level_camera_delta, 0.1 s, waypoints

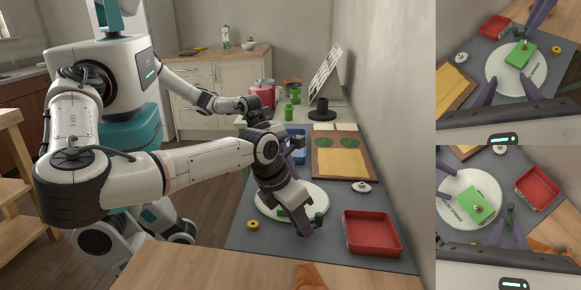R 147 462 522, 38 91 18, 43 0 -90, 25. L 152 466 727, 30 74 -61, -90 0 -44, 64. Base. Camera 497, -4 42 91, 99 10 0

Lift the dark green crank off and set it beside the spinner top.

R501514500500500500475 L500506501501500500501 B500500500
